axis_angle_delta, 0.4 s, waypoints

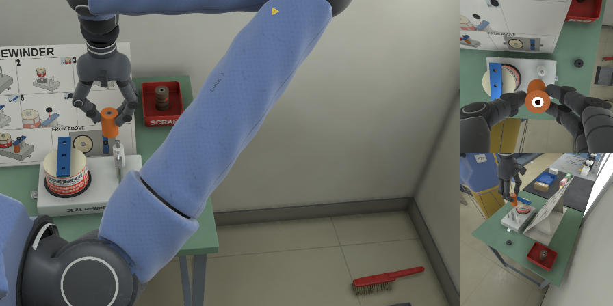R 571 -109 239, 0 0 -100, 27 -96 0, 27, tips 0 -26 176, 15 24 178, -15 23 178. Camera -440 -446 1203, 70 4 -71, 12 -99 7

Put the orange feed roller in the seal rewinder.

position: -5.3 -2.7 -4.6; rotation: 0.02 1.00 0.06 0.5; gripper: 1.2; thumb: 0.0 1.3 -0.5; index: 0.0 -1.1 -0.4; middle: 0.0 -1.1 -0.4
